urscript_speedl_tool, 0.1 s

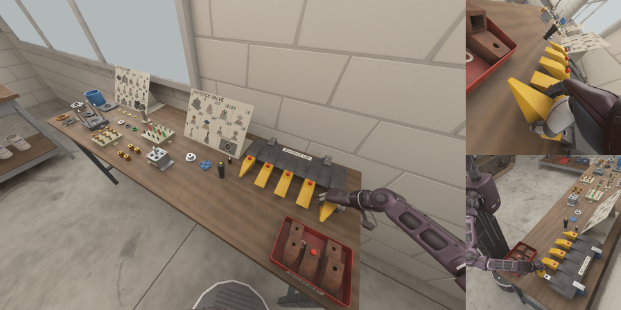R 378 590 287, 8 99 8, -74 0 67, 37, tips 14 13 105, 20 63 105, 6 64 105, -9 36 47, -18 35 43. Base. Camera 650, 0 71 70, 100 0 0

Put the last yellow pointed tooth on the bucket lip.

speedl(in_tool([-0.019, 0.002, 0.010, 0.00, 0.00, 0.00]), a=5)
rq_move(185)
set_thumb([0.000, 0.000, 0.000])
set_index([0.000, 0.000, 0.000])
set_middle([0.000, 0.000, 0.000])
set_ring([0.000, 0.000, 0.000])
set_little([0.000, 0.000, 0.000])
set_base([0.000, 0.000, 0.00])
